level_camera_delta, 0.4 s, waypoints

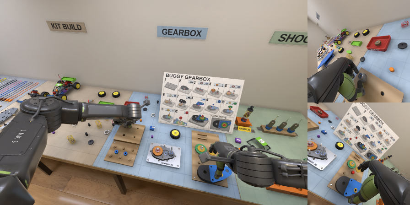R 235 510 241, 0 100 -1, 20 1 98, 84, tips 15 -3 125, 24 96 125, 6 97 125, -10 40 66, -21 39 60. L -160 584 491, -3 100 5, 74 6 -67, 12, tips 17 -28 106, 17 -66 108, 7 -44 74, -10 -40 66, -22 -39 59. Base. Camera 627, 0 65 76, 100 0 0

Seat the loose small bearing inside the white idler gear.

R500500500t500500500i500500500m500500500r500499500l500500500 L496515505500500500501t500501500i500500500m500500499r500500500l500500499 B500500500
